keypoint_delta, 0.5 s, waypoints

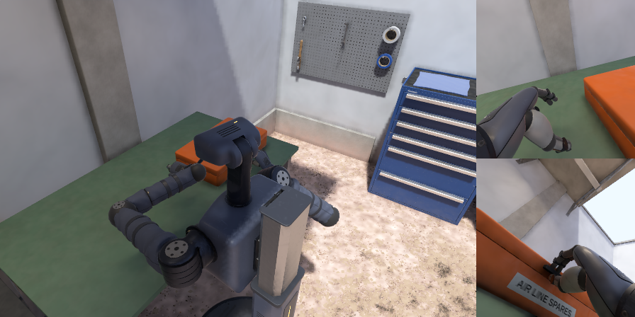R 49 928 1327, -72 26 64, -21 -96 16, 10, tips 16 45 124, 23 69 125, 6 69 125, -10 43 55, -22 42 51. L -247 890 1125, -4 86 51, 87 28 -40, 82, tips 15 1 125, 24 -96 125, 7 -96 125, -10 -40 66, -21 -39 59. Base. Camera 1803, 0 58 82, 100 -1 0

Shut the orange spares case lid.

R500501501517576486484424512t500455501i500545495m500534500r500497505l501497506 L500500500512504495488496506t500511498i500490498m500490500l499500500
